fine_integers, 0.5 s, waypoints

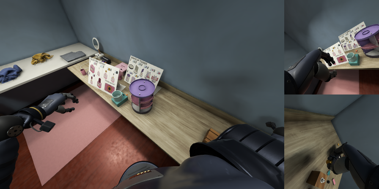R -81 -717 142, -23 20 -95, -68 -73 1, 8, tips 15 35 124, 24 58 125, 6 58 125, -9 41 57, -21 41 52. L 510 200 361, 37 -21 -90, -78 46 -43, 22, tips 15 -29 124, 24 -65 125, 6 -65 125, -10 -41 66, -21 -39 60. Base. Head -21 49. Camera 123 -28 761, 62 -24 -75, -36 -93 0
-8095,-71671,14226,-27954,10964,4434,817,1481,3476,12424,2351,5811,12548,650,5774,12487,-950,4082,5723,-2147,4062,5217,50960,20018,36083,-14298,24854,-5546,2164,1499,-2852,12403,2376,-6505,12490,628,-6527,12544,-985,-4064,6645,-2109,-3879,5986,0,0,0,-3664,8505

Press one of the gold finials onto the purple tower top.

-1936,-72424,19694,-31159,7399,5299,0,1709,5542,11685,2139,4683,12138,542,4869,12082,-1032,4258,5606,-2131,4112,5169,50992,20026,36066,-14301,24860,-5547,2165,1497,-2832,12401,2374,-6511,12489,626,-6519,12545,-988,-4070,6645,-2128,-3924,5949,0,-2,1,-3671,8504
